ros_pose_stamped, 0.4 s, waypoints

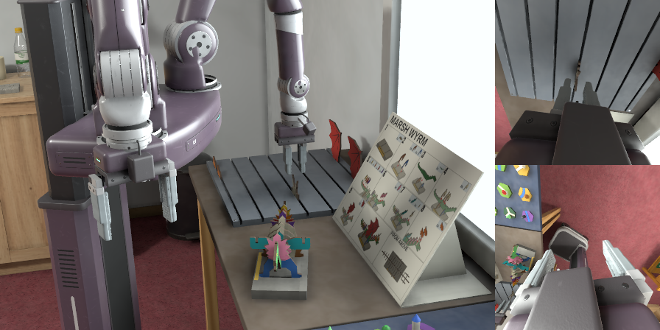R 165 -439 288, 0 0 -100, -70 -71 0, 94. L 270 352 78, 0 0 -100, 91 42 0, 26. Base. Camera 553 -1306 719, -23 91 -35, 97 23 -4
right_pose: {position: {x: 0.1655, y: -0.4395, z: 0.2880}, orientation: {x: -0.924, y: 0.381, z: -0.001, w: 0.000}}
right_gripper: {position: 0.0940}
left_pose: {position: {x: 0.2695, y: 0.3516, z: 0.0782}, orientation: {x: 0.540, y: 0.842, z: 0.001, w: 0.001}}
left_gripper: {position: 0.0263}
base: {forward: 0.0000, left: 0.0000, turn_left: 0.000}

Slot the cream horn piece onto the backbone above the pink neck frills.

right_pose: {position: {x: 0.1657, y: -0.4391, z: 0.2881}, orientation: {x: -0.924, y: 0.381, z: -0.001, w: 0.000}}
left_pose: {position: {x: 0.2695, y: 0.3517, z: 0.0304}, orientation: {x: 0.541, y: 0.841, z: 0.001, w: 0.001}}
base: {forward: -0.0002, left: -0.0001, turn_left: 0.000}
